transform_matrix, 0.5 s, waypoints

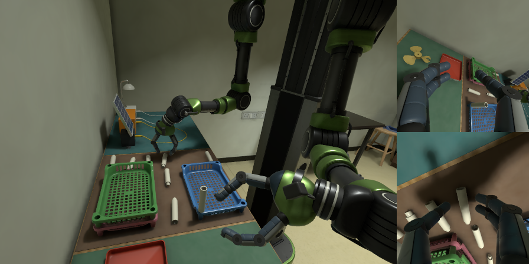R 454 -224 47, 2 3 -100, -86 52 0, 46, tips 0 -32 145, 12 31 147, -12 31 147. L 559 356 258, 75 -48 -45, -24 -83 50, 46, tips 0 32 145, 12 -31 147, -12 -31 147. Base. Camera 752 547 538, -48 -77 -42, -87 50 7
right matrix: -0.518 -0.855 0.016 0.454 -0.855 0.518 0.027 -0.224 -0.031 0.001 -1.000 0.047; gripper: 0.046; thumb: 0.000 -0.032 0.145; index: 0.012 0.031 0.147; middle: -0.012 0.031 0.147
left matrix: 0.616 -0.238 0.751 0.559 0.266 -0.835 -0.482 0.356 0.742 0.496 -0.451 0.258; gripper: 0.046; thumb: 0.000 0.032 0.145; index: 0.012 -0.031 0.147; middle: -0.012 -0.031 0.147
base: 0.000 0.000 0.000

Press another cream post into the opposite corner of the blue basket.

right matrix: -0.517 -0.856 0.016 0.455 -0.855 0.518 0.026 -0.224 -0.031 0.000 -1.000 0.024; gripper: 0.032; thumb: 0.000 -0.024 0.145; index: 0.012 0.023 0.147; middle: -0.012 0.023 0.147
left matrix: 0.616 -0.237 0.751 0.559 0.266 -0.835 -0.482 0.356 0.742 0.497 -0.451 0.258
